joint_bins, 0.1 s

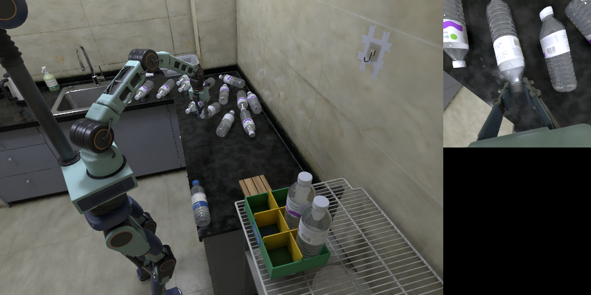R joints -29 62 -6 64 9 48 -13, 630 293 98, 9 7 -99, 54 -84 -1, 30. Torso joints 436. Base. Camera 17 -870 941, 40 65 -65, 82 -57 -6

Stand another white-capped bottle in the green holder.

129 117 131 140 130 113 124 47 128 128 128 128
